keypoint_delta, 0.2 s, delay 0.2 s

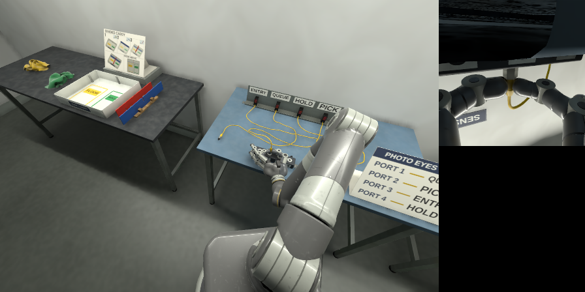R 271 767 604, -1 5 100, -100 2 -1, 5, tips 0 -17 158, 30 98 175, 0 11 161, -30 98 175. Base. Camera 834, 0 77 64, 100 0 0

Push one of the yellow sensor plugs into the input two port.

R501507499495502500505502501t500514490i500497501m500478486r500498500 B500500500
